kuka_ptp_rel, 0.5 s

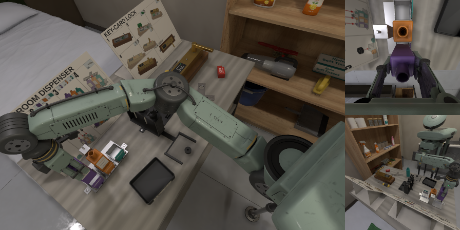R joints -11 110 -87 69 108 -100 -27, 631 445 934, 0 0 -100, -95 -32 0, 45. Torso joints 566. Base. Camera 258 271 1509, 48 -28 -83, -61 -79 -9

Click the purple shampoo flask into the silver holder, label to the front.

PTP_REL {A1 0.38, A2 -0.83, A3 -0.17, A4 1.10, A5 -0.63, A6 0.68, A7 0.26}
GRIP(36.9)
